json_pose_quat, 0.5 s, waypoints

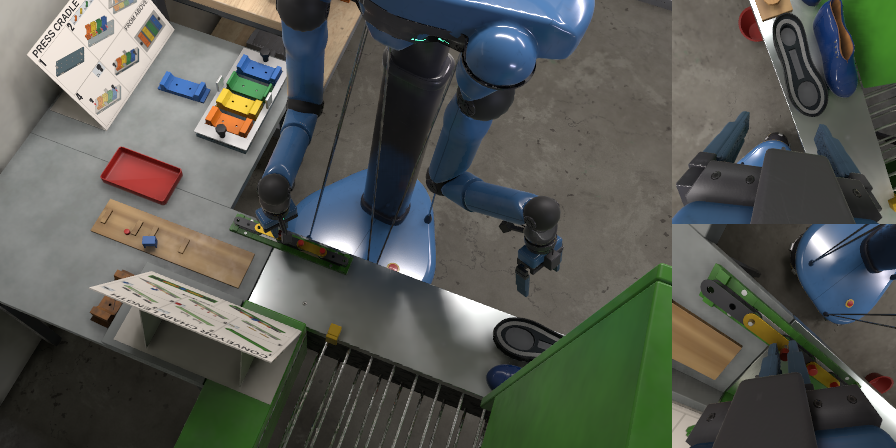R 367 -118 61, 0 0 -100, -88 48 0, 15. L 195 511 195, 13 35 -93, 93 -36 0, 94. Base. Camera 930 333 1589, -39 -20 -90, -51 86 4
{"right": {"position": [0.367, -0.118, 0.061], "rotation": [0.001, 0.512, -0.859, -0.001], "gripper": 0.015}, "left": {"position": [0.195, 0.511, 0.195], "rotation": [0.109, -0.811, -0.554, -0.155], "gripper": 0.094}, "base": [0.000, 0.000, 0.000]}

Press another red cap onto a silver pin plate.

{"right": {"position": [0.365, -0.119, 0.050], "gripper": 0.000}}
